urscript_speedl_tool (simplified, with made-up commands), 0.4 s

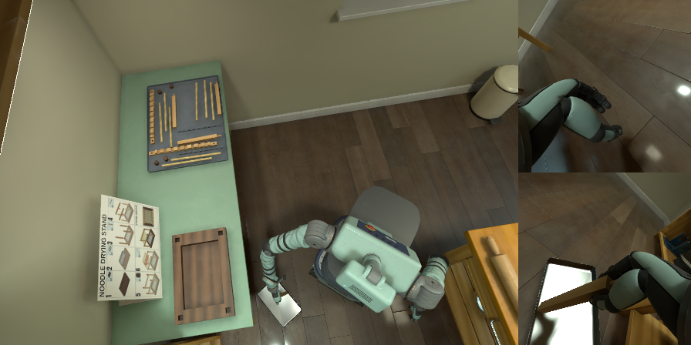R -15 2087 133, 13 99 6, 11 5 -99, 16, tips 12 23 104, 19 49 107, 3 52 105. L 730 2079 50, -1 98 20, -4 -20 98, 32, tips 13 -17 104, 18 -60 105, 3 -63 105. Base. Camera 2300, -6 91 41, 100 6 0

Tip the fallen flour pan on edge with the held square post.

right: speedl(in_tool([0.008, -0.004, -0.011, -0.03, -0.02, 0.01]), a=5)
right: rq_move(255)
right: set_thumb([0.000, 0.000, 0.000])
right: set_index([0.000, 0.000, 0.000])
right: set_middle([0.000, 0.000, 0.000])
left: speedl(in_tool([0.000, 0.000, 0.000, 0.00, 0.00, 0.00]), a=5)
left: rq_move(155)
left: set_thumb([0.000, 0.000, 0.000])
left: set_index([0.000, 0.000, 0.000])
left: set_middle([0.000, 0.000, 0.000])
set_base([0.000, 0.000, 0.000])
